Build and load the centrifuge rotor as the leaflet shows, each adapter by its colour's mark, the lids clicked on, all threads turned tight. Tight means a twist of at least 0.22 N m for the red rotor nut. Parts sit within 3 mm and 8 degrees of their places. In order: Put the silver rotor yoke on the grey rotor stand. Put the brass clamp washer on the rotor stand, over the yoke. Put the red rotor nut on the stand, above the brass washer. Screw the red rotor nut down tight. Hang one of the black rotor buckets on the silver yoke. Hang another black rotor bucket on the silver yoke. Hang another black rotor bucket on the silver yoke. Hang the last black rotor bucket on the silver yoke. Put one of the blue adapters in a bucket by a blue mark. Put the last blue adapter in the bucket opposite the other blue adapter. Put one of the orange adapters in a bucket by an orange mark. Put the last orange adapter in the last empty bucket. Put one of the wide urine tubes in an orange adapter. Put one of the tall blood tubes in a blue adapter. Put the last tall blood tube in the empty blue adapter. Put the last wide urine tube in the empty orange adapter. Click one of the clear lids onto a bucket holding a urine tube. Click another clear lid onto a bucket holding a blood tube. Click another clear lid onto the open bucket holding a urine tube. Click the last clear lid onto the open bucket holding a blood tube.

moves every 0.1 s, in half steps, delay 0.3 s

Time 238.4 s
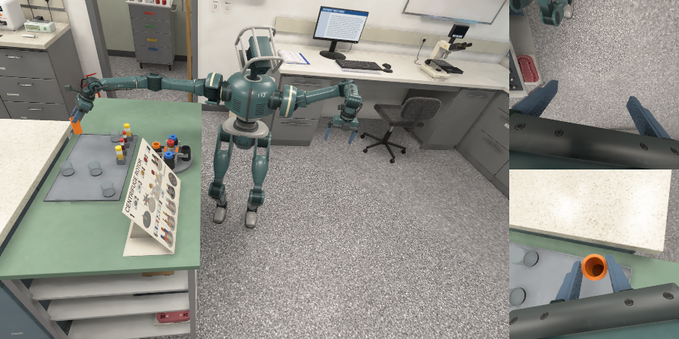C541 R294722563448579467447500585038e384686622 L628692537500600499599500490110e646654607

hold
hold
hold
hold
hold
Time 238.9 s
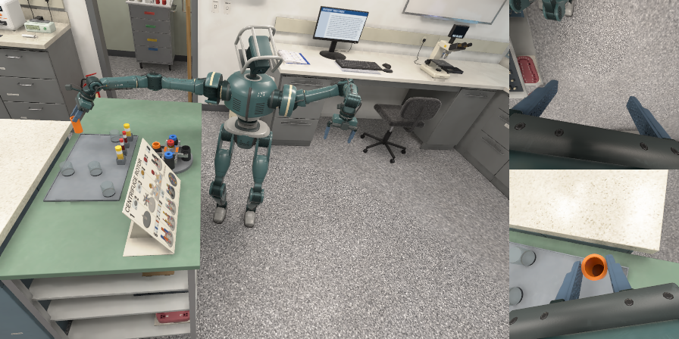C541 R294722564448579468447500585038e384686625 L628692538500600500599500490110e645654609

R527494494500490500500
R556488489500478500500
R576484488500470500500
R584484486500466500500
R588484484499464498500
R590482485499464498500
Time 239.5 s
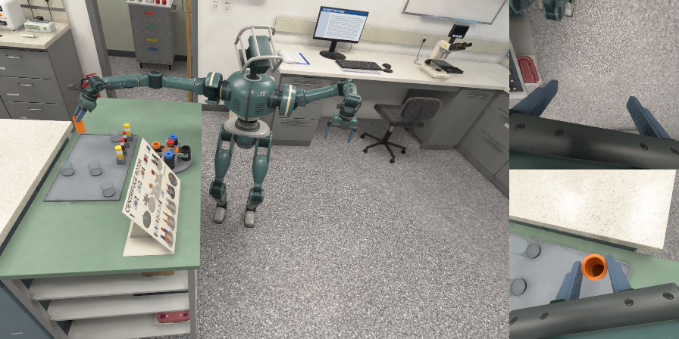C541 R300720563450579464441500581038e384686632 L628692538500600500599500490110e645654610

R590482485501464497500
R590482485502464499500e507508535
R590482485500462500500e508510530
R590482485499462498500
R590482485499464498500
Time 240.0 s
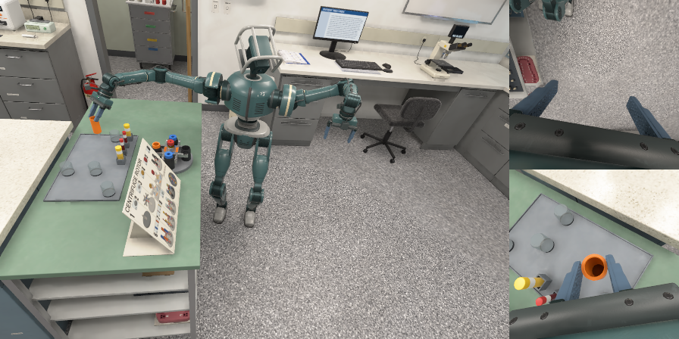C541 R326715559466579449416499555038e387686649 L628692538500600500599500490110e645654610

R593484486500464500500
R591486487500464500500
R591488487500464500500
R590488488499464498500
R591490487499464498500e499506503
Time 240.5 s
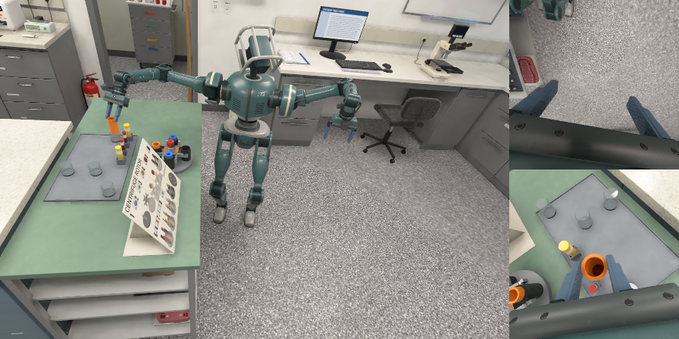C541 R348711556483579441404499527038e389686655 L628692538500600500599500490110e645654610

R591490487500464500500e498506497
R590490488500464500500e499506491
R591488489500464500500
R592488491500464500500
R589488490499464498500
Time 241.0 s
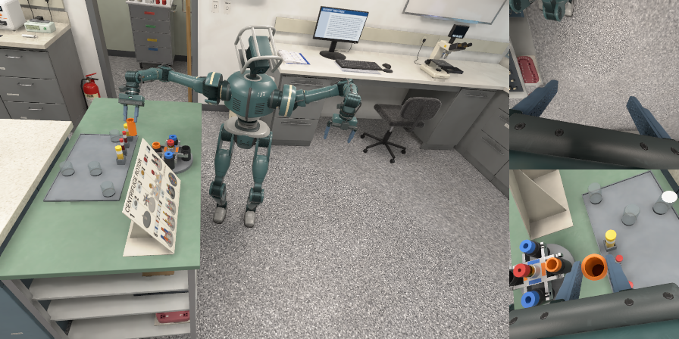C541 R374708552503579438400499493038e389687656 L628692538500600500599500490110e645654610

R591490489499464498500
R591490489500466500500
R589490490500466500500
R589494490500464500500
R590498492500464500500
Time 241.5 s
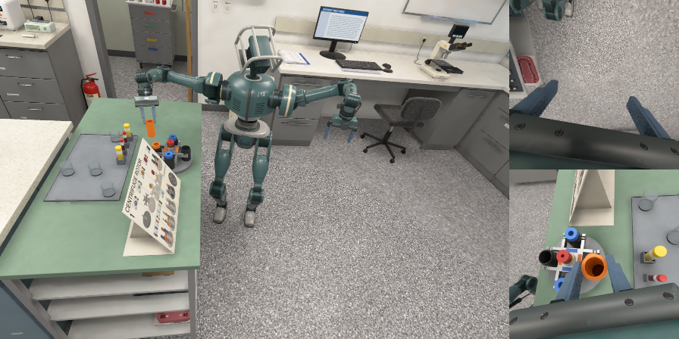C541 R398705550524579443408498460038e388687652 L628692538500600500599500490110e645654610

R590500492499464498500
R588504493499466498500
R582524494500468500500
R570544494500472500500
R548550495499480498500
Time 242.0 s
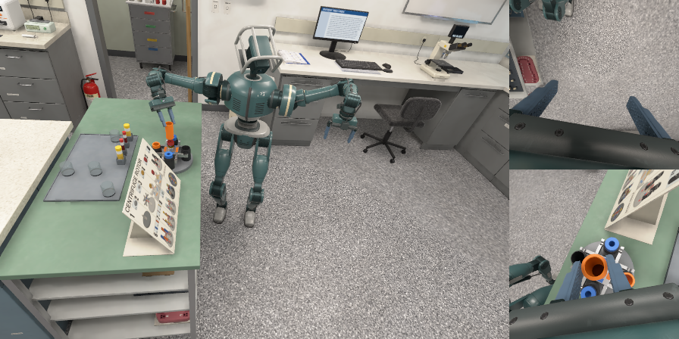C541 R423704548541579454427498432038e385686642 L628692538500600500599500490110e645654610

R527544498500488500500
R510526501500496500500
hold
hold
hold
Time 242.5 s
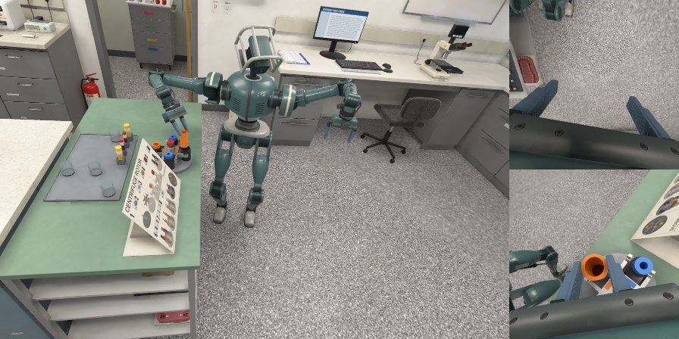C541 R439714547550579464444498417038e384686635 L628692538500600500599500490110e645654610

hold
hold
R499500498
R501500497
hold
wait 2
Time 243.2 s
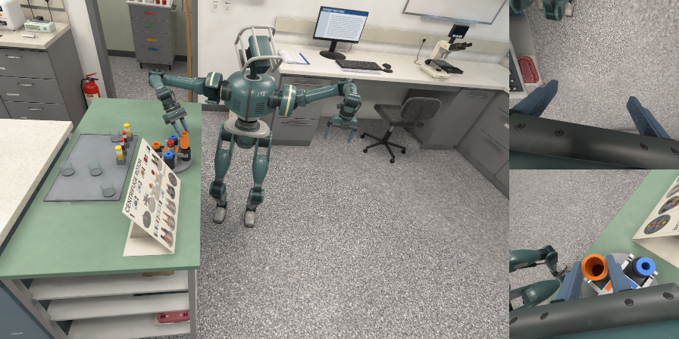C541 R440715546550578464444498417038e384686635 L628692538500600500599500490110e645654610

R505502504
R507504508
R506508506
R502512503
R500518500
R500524500
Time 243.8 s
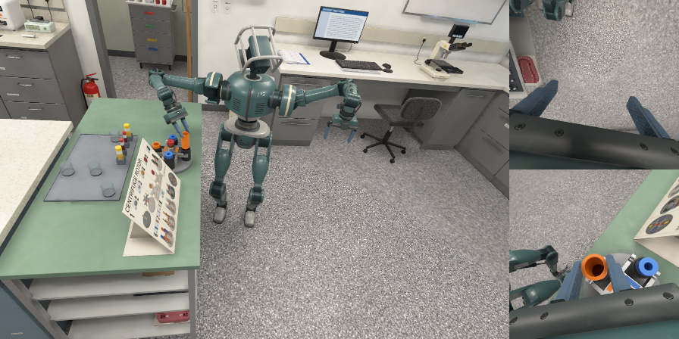C541 R441716547550579464444498417038e384686635 L628692538500600500599500490110e645654610

R500532500
R500538500
R500542500
R500540500
R501540502
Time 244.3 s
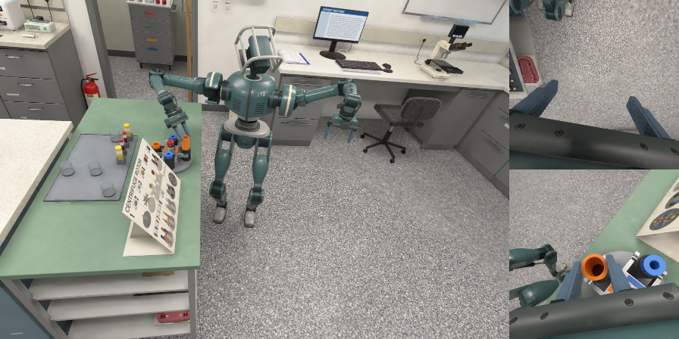C541 R441723547550578464444498417038e384686636 L628692538500600500599500490110e645654610

R501536502
R500528500
R500518500
hold
hold
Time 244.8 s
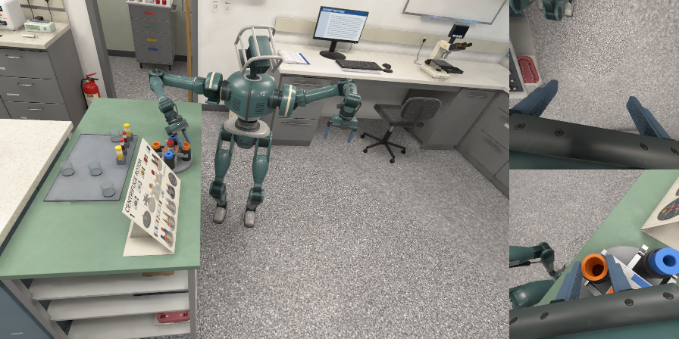C541 R441733547550578464444498417038e384686637 L628692538500600500599500490110e645654610

R500502500500500500512
hold
hold
hold
R497494499
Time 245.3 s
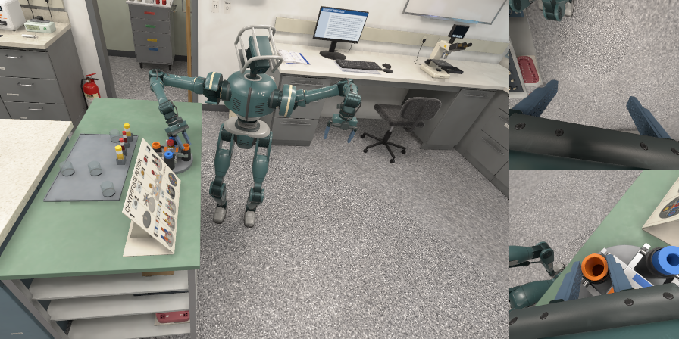C541 R441735547551578464444498417044e384686637 L628692538500600500599500490110e645654610

R495474499
R486456496501504502500
R458452492504514502500
R428458484505522504495e502504511
R409474479505526504500e502506511
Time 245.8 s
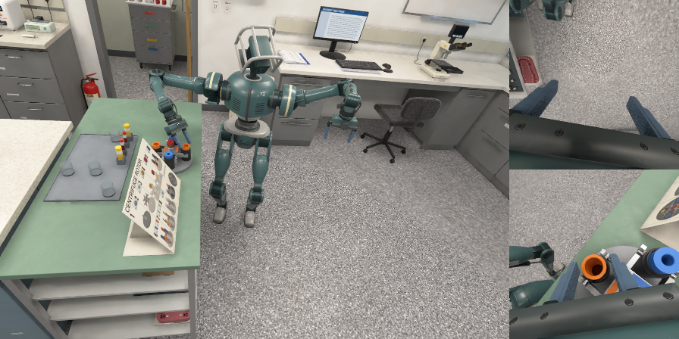C541 R440731547550578464444498417050e384686637 L628692538500600500599500490110e645654610

R402490478505528504500
R400498479506530506500
R397502478507532505500
R399504477507530505500
R400506479507530505500
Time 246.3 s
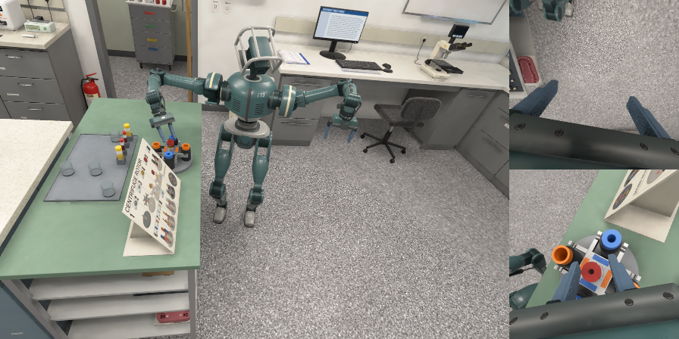C541 R418724542538582457427499432045e385686640 L628692538500600500599500490110e645654610

R398506480507530505500
R398504480507530505500
R400504479506530503500
R400504479506530503500
R401506481506530503500e498498464
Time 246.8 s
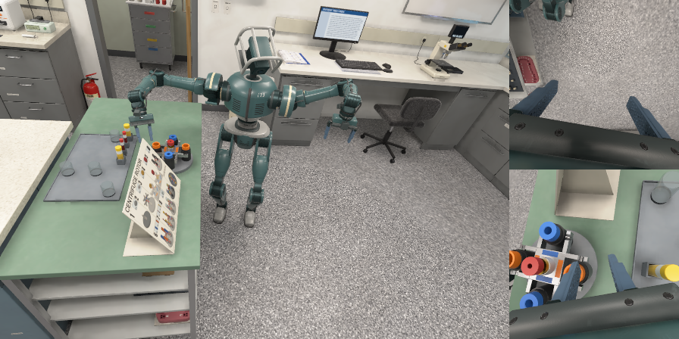C541 R390725536522586455410500456045e384686637 L628692538500600500599500490110e645654610

R412508484506528503500e500496463
R433512488506522503500e501498469
R456516491504514502500e501500478 Le498500501
R476512495
hold
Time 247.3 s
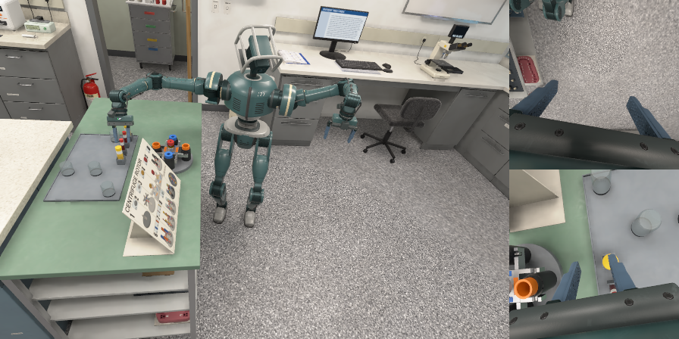C541 R365726531509589456402501482045e384687627 L628692538500600500599500490110e645654610

hold
hold
R498516501500502500500
R497534499
R497540499
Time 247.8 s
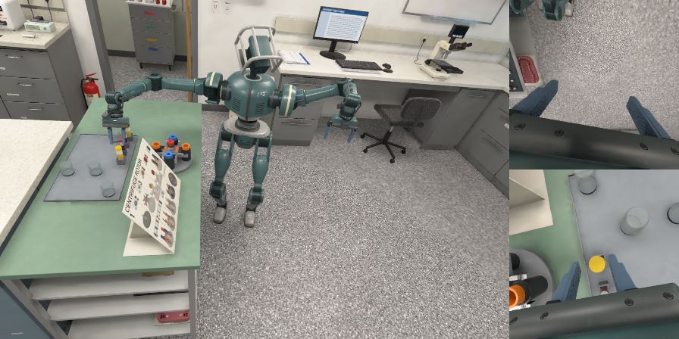C541 R360728530506590457401500486045e384687624 L628692538500600500599500490110e645654610

R498536501
R500524500
R500514500
R500508500
hold
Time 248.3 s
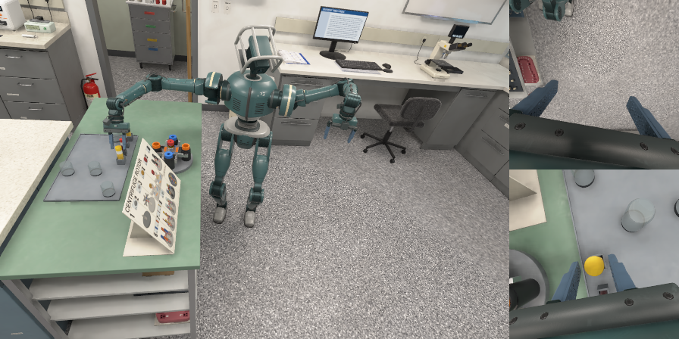C541 R360737530506590457401500486045e384687624 L628692538500600500599500490110e645654610

hold
R500500500500500500460
R500500500500500500460
R500500500500500500461
hold
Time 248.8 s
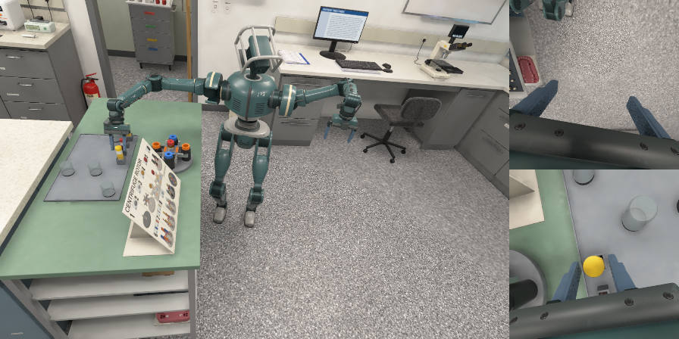C541 R360738530506590457401500487043e384688624 L628692538500600500599500490110e645654610

R500496500
R500482500
R500464500
R500450500
R500446500
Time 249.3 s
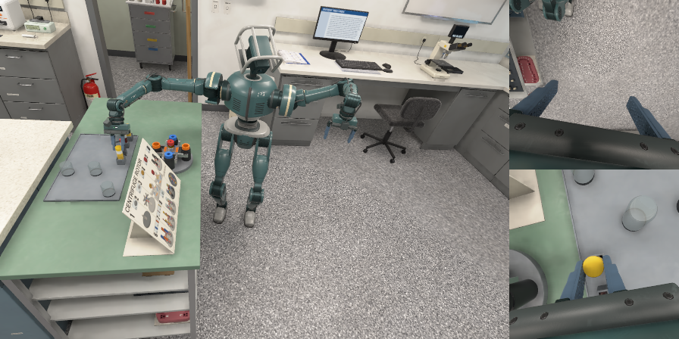C541 R360737530506590457401500486029e384688624 L628692538500600500599500490110e645654610

R502466499
R502490499
hold
hold
R528484509500502500500
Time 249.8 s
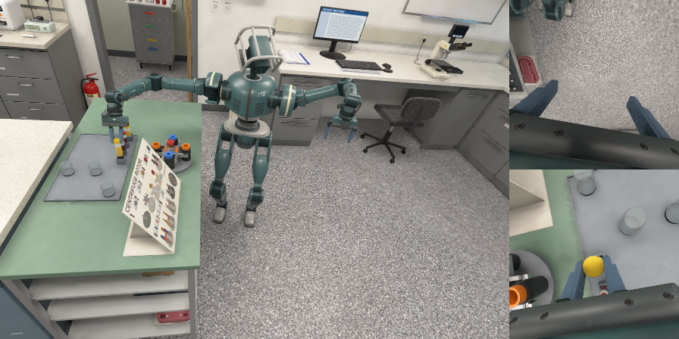C541 R360727530506590457401500487029e384687624 L628692538500600500599500490110e645654610

R559468519500504500500
R579456526500506500500
R588454528500506500500
R592452528502506499500
R592452528501506497500
R592460528501504497500
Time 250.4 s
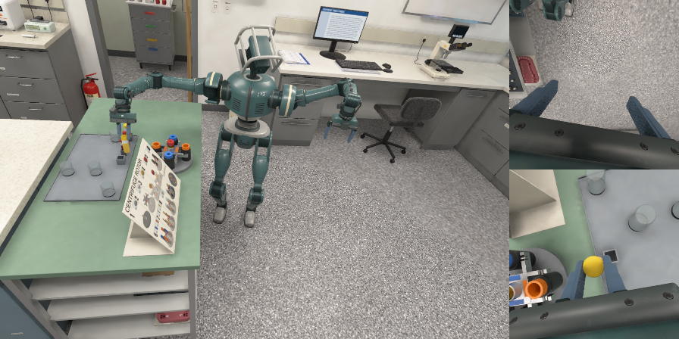C541 R371721534504590456401500489029e384686630 L628692538500600500599500490110e645654610

R588472528502504499500
R570490522500504500500
R550504515499504498500
R526506508
R508502502
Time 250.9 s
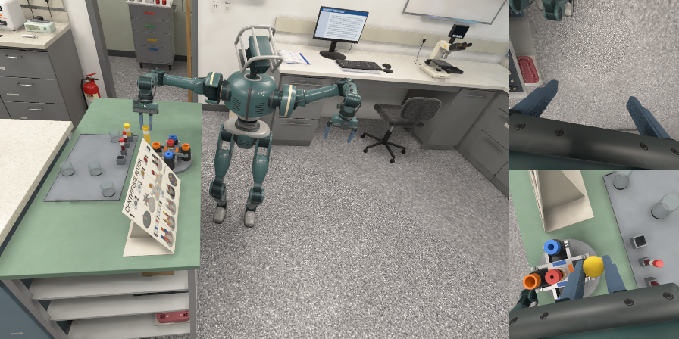C541 R395710542502590456400499495029e384685636 L628692538500600500599500490110e645654610

hold
hold
R500502500
R499504498
R497508499
R498514501
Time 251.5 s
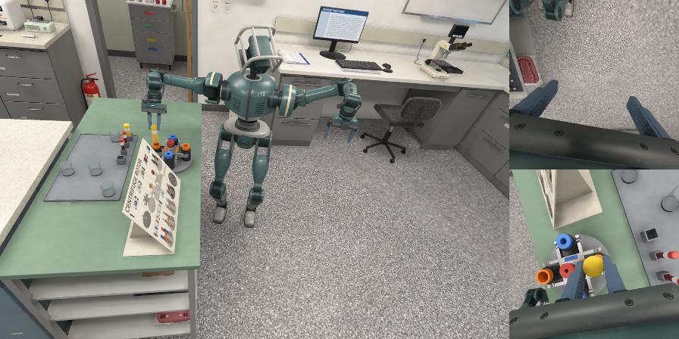C541 R402710544502590456400500497029e384685637 L628692538500600500599500490110e645654610

R501520502
R502526499
R500534500
R498540501
R499544503e501506509
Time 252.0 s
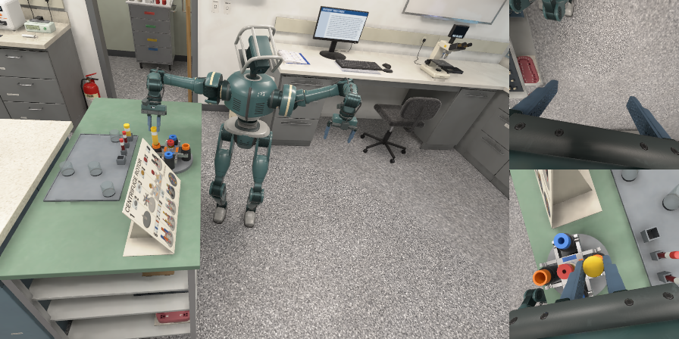C541 R402713544502590456400500497029e384685638 L628692538500600500599500490110e645654610

R501544502e500506507
R500542500e499502505
R500538500e499500505
R500528500e501502502
R500518500
